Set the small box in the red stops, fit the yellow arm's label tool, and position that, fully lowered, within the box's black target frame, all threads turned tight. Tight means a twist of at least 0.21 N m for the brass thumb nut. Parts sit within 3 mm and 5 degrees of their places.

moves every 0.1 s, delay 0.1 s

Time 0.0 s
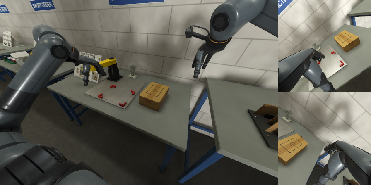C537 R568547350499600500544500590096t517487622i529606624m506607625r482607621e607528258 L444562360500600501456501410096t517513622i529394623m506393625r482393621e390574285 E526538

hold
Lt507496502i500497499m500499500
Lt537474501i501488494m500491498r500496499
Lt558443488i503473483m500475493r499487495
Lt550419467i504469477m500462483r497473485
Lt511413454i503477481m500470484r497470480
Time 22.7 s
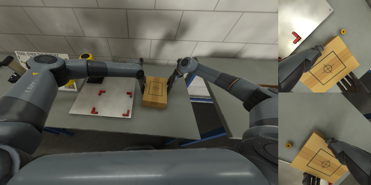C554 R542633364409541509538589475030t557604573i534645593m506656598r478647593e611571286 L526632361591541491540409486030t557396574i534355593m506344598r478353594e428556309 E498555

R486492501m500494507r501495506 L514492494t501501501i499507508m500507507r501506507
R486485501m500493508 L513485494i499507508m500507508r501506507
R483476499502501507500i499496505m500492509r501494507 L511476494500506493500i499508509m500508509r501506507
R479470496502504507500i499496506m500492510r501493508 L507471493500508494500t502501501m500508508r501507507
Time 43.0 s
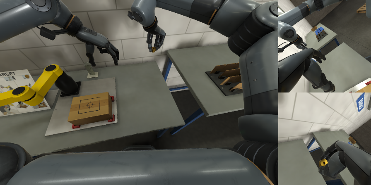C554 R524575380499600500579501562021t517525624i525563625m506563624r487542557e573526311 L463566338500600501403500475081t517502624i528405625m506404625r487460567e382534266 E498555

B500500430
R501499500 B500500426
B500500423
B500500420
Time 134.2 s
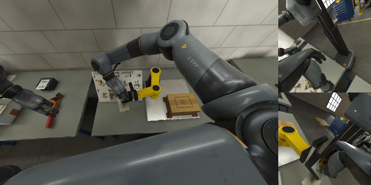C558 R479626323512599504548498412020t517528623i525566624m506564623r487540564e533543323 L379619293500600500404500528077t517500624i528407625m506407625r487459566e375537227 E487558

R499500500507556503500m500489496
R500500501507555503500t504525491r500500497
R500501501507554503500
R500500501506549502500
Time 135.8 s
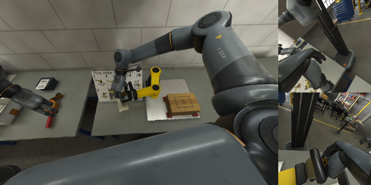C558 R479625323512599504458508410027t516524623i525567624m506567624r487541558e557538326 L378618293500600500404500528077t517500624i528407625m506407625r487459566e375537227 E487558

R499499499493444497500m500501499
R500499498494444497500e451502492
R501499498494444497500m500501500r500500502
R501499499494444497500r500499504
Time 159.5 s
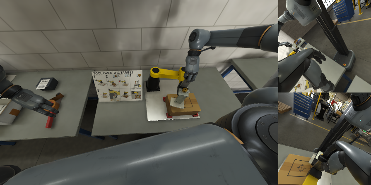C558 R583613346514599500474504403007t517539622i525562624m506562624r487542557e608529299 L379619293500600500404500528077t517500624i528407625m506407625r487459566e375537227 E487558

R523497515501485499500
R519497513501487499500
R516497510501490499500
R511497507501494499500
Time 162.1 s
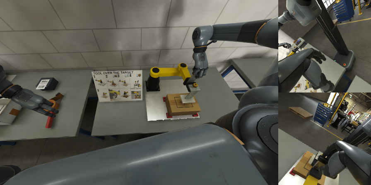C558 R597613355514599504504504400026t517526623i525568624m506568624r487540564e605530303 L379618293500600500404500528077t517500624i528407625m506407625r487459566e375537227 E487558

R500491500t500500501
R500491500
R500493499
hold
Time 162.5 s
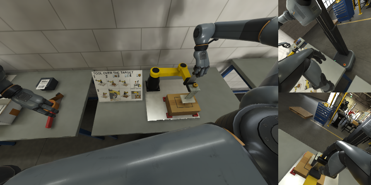C558 R597610355514599505504505400026t517525624i525568625m506568625r487540566e605529302 L379618293500600500404500528077t517500624i528407625m506407625r487459566e375537227 E487558

R500499500
hold
hold
Rt500505500i499494500m500495500
Rt500506500m500494500
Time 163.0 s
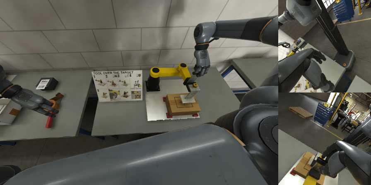C558 R597609355514599505504505400026t517526624i525568625m506568625r487540566e605529301 L379618293500600500404500528077t517500624i528407625m506407625r487459566e375537227 E487558

Rt500506500i499493500m500499500
Rt500505500i500499499
Rt500505500m500501499
Rt501509497i499492498m500493498
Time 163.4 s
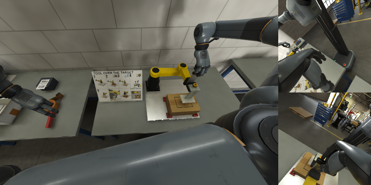C558 R597609355514599505504505400017t517531624i525564625m506566625r487540566e605529302 L379618293500600500404500528077t517500624i528407625m506407625r487459566e375537227 E487558

Rt502518493i499485496m500487496r500500497
Rt503527488i498480494m500483493
R500501501r500500497
R500502502r500500497
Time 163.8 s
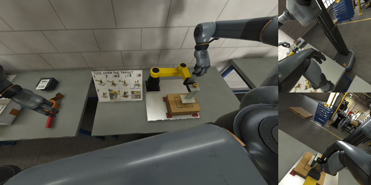C558 R597609355514599505504504400013t517533623i525562625m506564625r487540564e605529302 L379618293500600500404500528077t517500624i528407625m506407625r487459566e375537227 E487558

R500505502m500486494r500500497
R500509503t504527488r500500497
R500513503499500500500
R499519504r500501497
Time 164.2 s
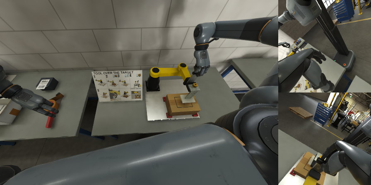C557 R597609356514599505504505400013t516534623i525562625m506564625r487540561e605529303 L379618294500600500404500528077t517500624i528407625m506407625r487459566e376537228 E487558

R499524505
R499524506
R499521505r500501499
R498519504
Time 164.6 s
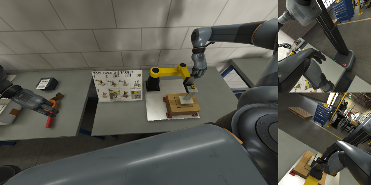C558 R597615356515599504504503400013t517534623i525562625m506564624r487541558e603532305 L379618293500600500404500528077t517500624i528407625m506407625r487459566e375537227 E487558

R498518503
R499517503
R500516503
R500513503
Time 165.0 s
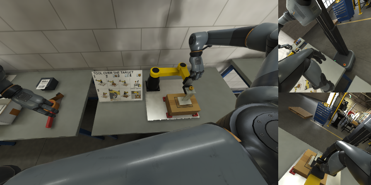C557 R596621357515599504504503400013t517534623i525562625m506563624r487542557e603534307 L379618294500600500404500528077t517500624i528407625m506407625r487459566e376537228 E487558

R500511503
R500510503
R500508503
R501507503
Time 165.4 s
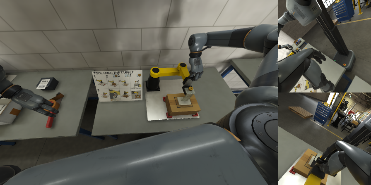C557 R596622357515599504504504400013t517533623i525562625m506563624r487542557e603535308 L379619294500600500404500528077t517500624i528407625m506407625r487459566e376537228 E487558

R501507503
hold
R500506502
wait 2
Rt502517495i499490497m500491497
R500505502t500503499i500498499m500498499
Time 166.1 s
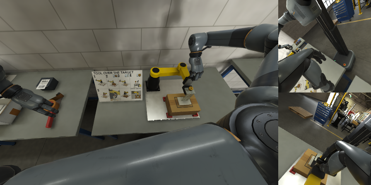C557 R596622357515599504504504400013t517533623i525562625m506563624r487542557e602535307 L379618294500600500404500528077t517500624i528407625m506407625r487459566e376537228 E487558

R500503502t500499500i500501500m500501500
R500501502t500499500i500501500m500501500
R500500502t500498500i500501500m500502500
R500498501t500497500i500501500m500502500
R500495500t500492500i501507499m500506499r500499503
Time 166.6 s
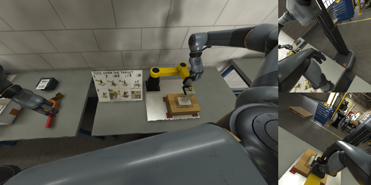C558 R596622357514599504504503400018t517531623i525566626m506567625r487542557e602535306 L379618293500600500404500528077t517500624i528407625m506407625r487459566e375537227 E487558

R500491500t500489500i501512498m500512499r500499505
R500483499i501509499m500508500r500498506
R501473498t500494500i500504500m500502500r500499506
R501463494i500499500
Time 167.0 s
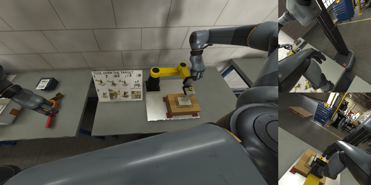C558 R596617356514599504504504400038t517521623i526576624m506577624r487541562e603533305 L379618293500600500404500528077t517500624i528407625m506407625r487459566e375537227 E487558

R500457490e509481484
R500455487i500499500r500500501e510481481
R500456485
R501466487r500500501
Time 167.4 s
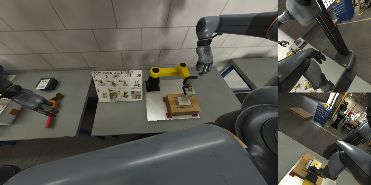C558 R596600353514599505504504400040t517519623i526575624m506575624r487540566e607526298 L379619293500600500404500528077t517500624i528407625m506407625r487459566e375537227 E487558

R501478492
R501490497
R500497500
hold
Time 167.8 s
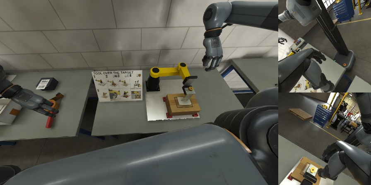C558 R596589349514599505504504400040t517519623i526575624m506575624r487540567e610523293 L379618293500600500404500528077t517500624i528407625m506407625r487459566e375537227 E487558

hold
hold
hold
hold
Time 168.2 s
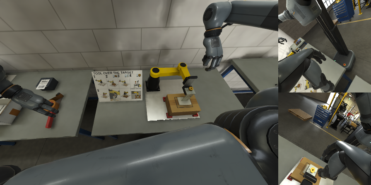C558 R596589349514599504504504400040t517519623i526575624m506575624r487540567e610523293 L379619293500600500404500528077t517500624i528407625m506407625r487459566e375537227 E487558

hold
hold
hold
hold
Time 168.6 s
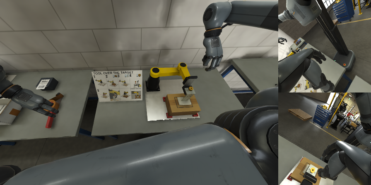C558 R596589349514599504504504400040t517519623i526575624m506575624r487540567e610523293 L379619293500600500404500528077t517500624i528407625m506407625r487459566e375537227 E487558

hold
hold
hold
hold
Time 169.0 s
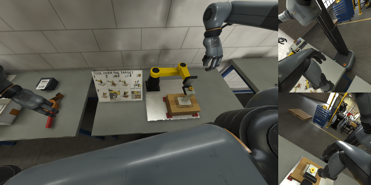C558 R596589349514599504504504400040t517519623i526575624m506575624r487540567e610523293 L379619293500600500404500528077t517500624i528407625m506407625r487459566e375537227 E487558

done
